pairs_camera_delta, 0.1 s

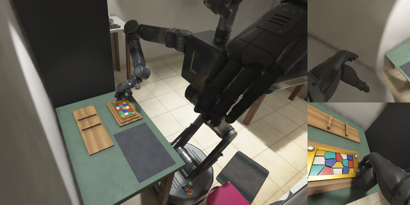R -186 -15 1130, -9 75 65, -100 -6 -7, 1, tips 18 35 105, 19 59 108, 6 45 62, -10 43 56, -22 42 51. L 122 -9 296, -6 76 65, 85 -30 43, 96, tips 15 12 123, 21 -106 124, 4 -106 125, -13 -107 122, -28 -104 102. Base. Camera 756, 6 -76 -65

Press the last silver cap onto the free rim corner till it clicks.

R: position x=+0 y=-3 z=-3 rotation rx=+0.0 ry=+0.0 rz=-0.1 grip=-1 thumb thumb_x=+2 thumb_y=+17 thumb_z=-9 index index_x=+3 index_y=-19 index_z=-12 middle middle_x=+0 middle_y=+0 middle_z=+0 ring ring_x=+0 ring_y=+0 ring_z=+1 little little_x=+0 little_y=+0 little_z=+0 | L: position x=+1 y=-1 z=+0 | base forward=+0 left=+0 turn_left=+0.0
